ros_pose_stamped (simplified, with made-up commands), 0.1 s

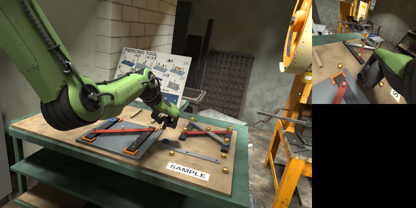R 526 -416 72, 24 12 -96, 47 -88 1, 0, tips 21 44 81, 18 47 124, 6 43 74, -10 40 66. Base. Camera -211 -601 427, 90 28 -34, 33 -94 10
pose: {position: {x: 0.5256, y: -0.4157, z: 0.0719}, orientation: {x: -0.961, y: -0.242, z: -0.130, w: 0.028}}
gripper: {position: 0.0000}
thumb: {thumb_x: 0.0211, thumb_y: 0.0440, thumb_z: 0.0806}
index: {index_x: 0.0177, index_y: 0.0475, index_z: 0.1245}
middle: {middle_x: 0.0060, middle_y: 0.0433, middle_z: 0.0743}
ring: {ring_x: -0.0099, ring_y: 0.0404, ring_z: 0.0660}
base: {forward: 0.0000, left: 0.0000, turn_left: 0.000}

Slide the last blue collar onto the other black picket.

pose: {position: {x: 0.5242, y: -0.4208, z: 0.0587}, orientation: {x: -0.962, y: -0.242, z: -0.126, w: 0.029}}
thumb: {thumb_x: 0.0211, thumb_y: 0.0442, thumb_z: 0.0807}
index: {index_x: 0.0173, index_y: 0.0484, index_z: 0.1243}
middle: {middle_x: 0.0060, middle_y: 0.0433, middle_z: 0.0742}
ring: {ring_x: -0.0100, ring_y: 0.0404, ring_z: 0.0659}
